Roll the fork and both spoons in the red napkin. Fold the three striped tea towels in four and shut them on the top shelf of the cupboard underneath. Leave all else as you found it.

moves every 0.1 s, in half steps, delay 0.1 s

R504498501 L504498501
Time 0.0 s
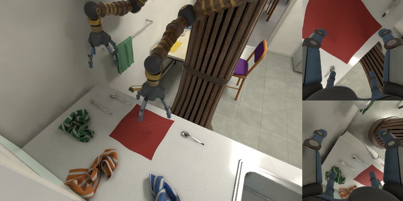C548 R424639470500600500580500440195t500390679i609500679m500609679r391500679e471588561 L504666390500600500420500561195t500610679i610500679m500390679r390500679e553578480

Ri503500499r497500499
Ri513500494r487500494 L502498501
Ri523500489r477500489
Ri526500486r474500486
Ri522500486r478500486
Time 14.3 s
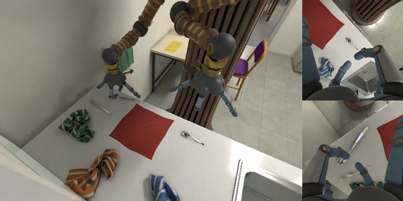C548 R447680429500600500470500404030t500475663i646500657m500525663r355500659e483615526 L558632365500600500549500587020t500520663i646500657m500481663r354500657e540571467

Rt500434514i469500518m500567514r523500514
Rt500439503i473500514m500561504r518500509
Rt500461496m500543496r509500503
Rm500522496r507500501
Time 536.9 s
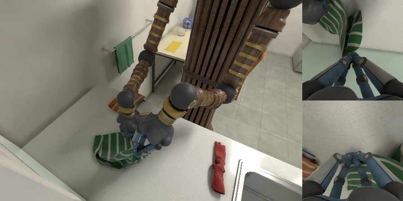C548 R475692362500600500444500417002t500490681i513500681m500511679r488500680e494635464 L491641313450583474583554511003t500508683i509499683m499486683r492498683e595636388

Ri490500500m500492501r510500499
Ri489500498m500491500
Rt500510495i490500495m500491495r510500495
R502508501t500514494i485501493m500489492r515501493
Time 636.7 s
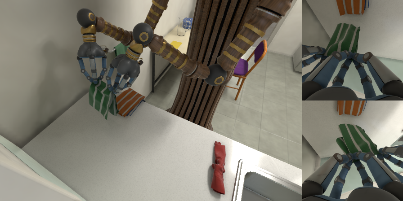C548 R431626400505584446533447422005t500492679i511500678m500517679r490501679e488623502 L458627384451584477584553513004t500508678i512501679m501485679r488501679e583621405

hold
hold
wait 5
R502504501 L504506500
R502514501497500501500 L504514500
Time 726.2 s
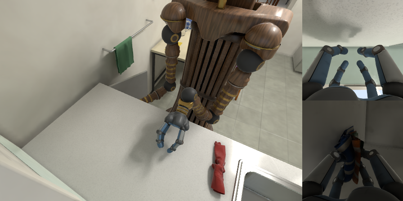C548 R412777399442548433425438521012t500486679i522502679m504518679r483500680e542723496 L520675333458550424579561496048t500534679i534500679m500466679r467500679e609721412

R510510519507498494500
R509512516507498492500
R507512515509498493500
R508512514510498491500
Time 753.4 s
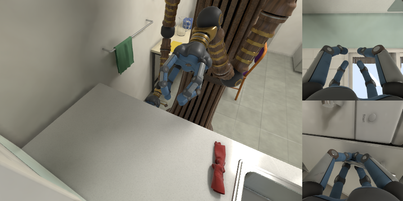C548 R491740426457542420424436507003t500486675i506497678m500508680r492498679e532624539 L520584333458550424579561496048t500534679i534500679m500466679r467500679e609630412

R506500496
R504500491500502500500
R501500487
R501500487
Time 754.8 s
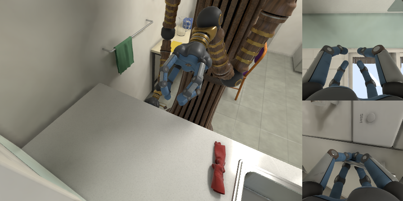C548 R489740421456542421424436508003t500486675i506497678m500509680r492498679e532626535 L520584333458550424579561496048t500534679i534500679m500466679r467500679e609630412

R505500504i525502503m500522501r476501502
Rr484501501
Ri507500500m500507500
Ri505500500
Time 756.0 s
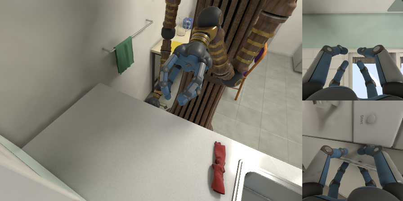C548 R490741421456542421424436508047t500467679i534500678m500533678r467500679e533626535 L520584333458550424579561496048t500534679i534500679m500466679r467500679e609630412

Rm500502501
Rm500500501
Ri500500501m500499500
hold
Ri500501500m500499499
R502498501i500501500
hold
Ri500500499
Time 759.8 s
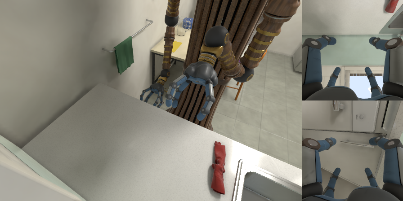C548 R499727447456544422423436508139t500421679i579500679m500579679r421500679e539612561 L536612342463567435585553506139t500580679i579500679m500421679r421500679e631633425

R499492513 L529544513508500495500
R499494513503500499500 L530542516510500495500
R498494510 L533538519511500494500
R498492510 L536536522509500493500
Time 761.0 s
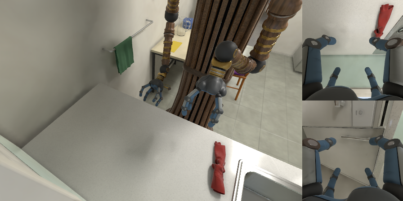C548 R497723455456546423423437507139t500421679i579500679m500580679r420500679e540606568 L557638356472583451590540516140t500580679i579500679m500421679r420500679e653629441

R500494511 L536536522509500493500
R498494510 L536536522508500495500
R498494512 L536536522510500495500
R499494513 L535534520510500495500
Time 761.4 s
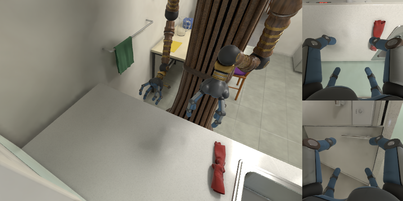C548 R497721457456546423422437506139t500421679i579500679m500580679r420500679e539605570 L565647361476587457592535519140t500580679i579500679m500421679r420500679e660626447

R500494511 L532530518508500495500
R500494506501500498500 L528526517507500494500
R499496504 L519520512506500496500
R499498504 L512514507
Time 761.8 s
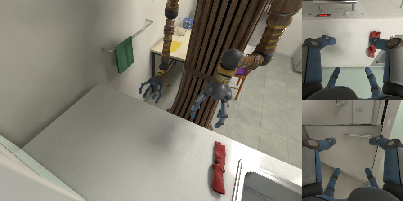C548 R497720460457547423422438506139t500421679i579500679m500580679r420500679e539603572 L572653366479590463593530521140t500580679i579500679m500421679r420500679e665623451

L506506502503500499500
L503502499
hold
hold
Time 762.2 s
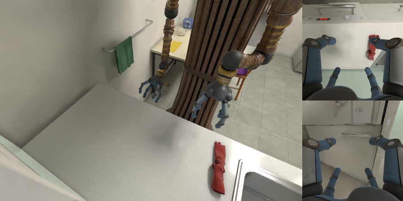C548 R496720460457547423422438506139t500421679i579500679m500580679r420500679e539602573 L573655367480591465593528521140t500580679i579500679m500421679r420500679e666623452

hold
hold
R501500498
R499500497 L499500497
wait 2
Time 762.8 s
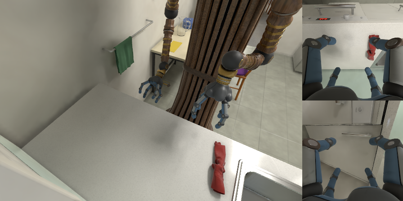C548 R496720460457547423422438506139t500421679i579500679m500580679r420500679e539603573 L573655367480591465593528521140t500580679i579500679m500421679r420500679e665623452

hold
hold
hold
hold
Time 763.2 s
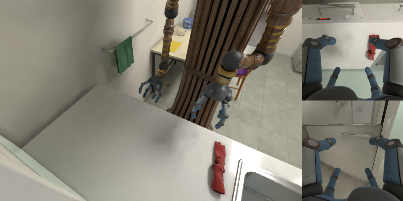C548 R496720460457547423422438506139t500421679i579500679m500580679r420500679e539603573 L573655367480591465593528521140t500580679i579500679m500421679r420500679e665623452

hold
hold
hold
hold
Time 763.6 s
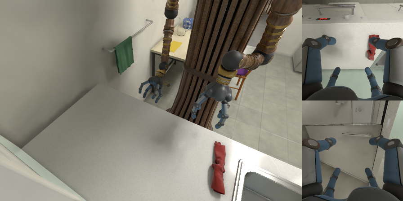C548 R496720460457547423422438506139t500421679i579500679m500580679r420500679e539603573 L573655367480591465593528521140t500580679i579500679m500421679r420500679e665623452

done
